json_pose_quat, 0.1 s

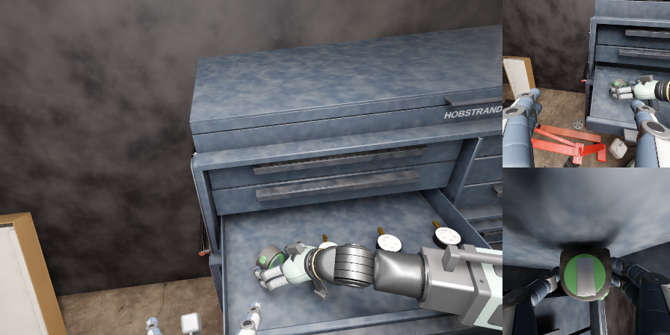R 655 2 49, 77 -6 -64, 7 100 0, 64, tips 0 -42 145, 12 40 147, -12 38 146. L 594 239 219, 69 -53 -50, -62 -78 -2, 126, tips 0 75 145, 12 -74 147, -12 -74 147. Camera 366 353 660, 55 -59 -59, -77 -64 -8
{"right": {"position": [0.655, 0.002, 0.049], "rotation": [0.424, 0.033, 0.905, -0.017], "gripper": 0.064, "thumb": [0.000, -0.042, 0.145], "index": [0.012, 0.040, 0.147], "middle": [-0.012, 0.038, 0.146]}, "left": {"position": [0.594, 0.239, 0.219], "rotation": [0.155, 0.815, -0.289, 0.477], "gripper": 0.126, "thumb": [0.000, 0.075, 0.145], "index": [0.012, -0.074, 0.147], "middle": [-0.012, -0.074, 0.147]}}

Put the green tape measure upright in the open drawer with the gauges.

{"right": {"position": [0.655, 0.003, 0.035], "rotation": [0.423, 0.032, 0.905, -0.017], "gripper": 0.049, "thumb": [0.000, -0.006, 0.135], "index": [0.012, 0.008, 0.139], "middle": [-0.012, 0.009, 0.139]}, "left": {"position": [0.593, 0.239, 0.220]}}
